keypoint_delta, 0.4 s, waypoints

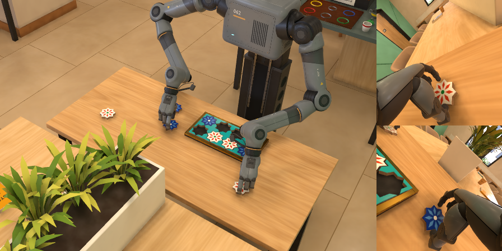R -50 1341 1489, -1 100 0, -34 0 -94, 39, tips 17 8 116, 27 84 118, 6 44 75, -13 40 66. L 255 1343 1125, 0 100 -1, 18 1 98, 39, tips 17 -8 116, 27 -84 118, 6 -44 75, -13 -40 66. Base. Camera 1364, 2 67 74, 100 -3 0

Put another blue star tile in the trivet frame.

R500511501501500503499500495t500500500i500500500m500500500r500500500 L499510499500501496501501505t500500500i500500501m500500500r500500500 B500500500
